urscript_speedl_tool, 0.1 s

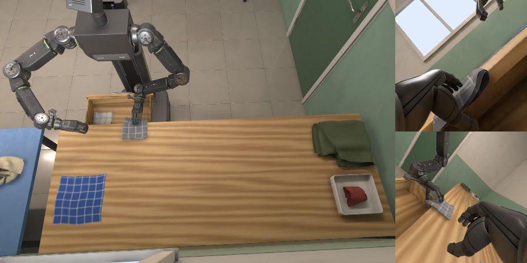R -646 1303 556, 35 94 0, 94 -35 1, 44, tips 13 11 105, 18 68 106, 3 68 105, -11 68 102, -23 69 92. L -389 1445 667, -5 72 -69, 5 69 72, 68, tips 12 1 105, 18 -79 105, 3 -79 105, -11 -80 103, -23 -80 90. Base. Camera 2217, 0 92 38, 100 0 0

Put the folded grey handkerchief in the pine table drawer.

speedl(in_tool([0.000, 0.000, 0.000, 0.00, 0.00, 0.00]), a=5) # right
rq_move(112) # right
set_thumb([0.000, 0.000, 0.000]) # right
set_index([0.000, 0.000, 0.000]) # right
set_middle([0.000, 0.000, 0.000]) # right
set_ring([0.000, 0.000, 0.000]) # right
set_little([0.000, 0.000, 0.000]) # right
speedl(in_tool([-0.008, -0.044, 0.040, 0.05, -0.04, -0.08]), a=5) # left
rq_move(39) # left
set_thumb([0.000, 0.000, 0.000]) # left
set_index([0.000, 0.000, 0.000]) # left
set_middle([0.000, 0.000, 0.000]) # left
set_ring([0.000, 0.000, 0.000]) # left
set_little([0.000, 0.000, 0.000]) # left
set_base([0.000, 0.000, 0.00])
